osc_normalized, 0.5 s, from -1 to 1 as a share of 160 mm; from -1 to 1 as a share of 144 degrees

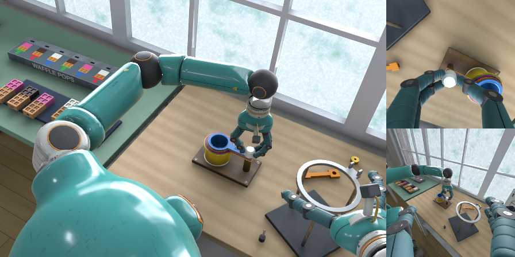R 294 -226 409, 57 73 -37, 81 -57 11, 126, tips 0 -75 146, 12 74 147, -12 74 147. L 502 79 98, 0 -1 -100, -63 78 -1, 20, tips 0 19 145, 12 -18 146, -12 -18 146. Base. Camera -198 -360 988, 51 48 -71, 72 -69 5

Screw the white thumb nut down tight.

[0.000, 0.000, 0.000, 0.000, 0.000, 0.000, -1.00, 0.000, 0.000, 0.000, 0.000, 0.000, 0.000, 0.000, 0.000, 0.000, -0.005, -0.007, 0.009, 0.000, 0.000, 0.130, 0.59, 0.000, 0.092, 0.027, 0.000, -0.086, 0.021, 0.000, -0.088, 0.022, 0.000, 0.000, 0.000]
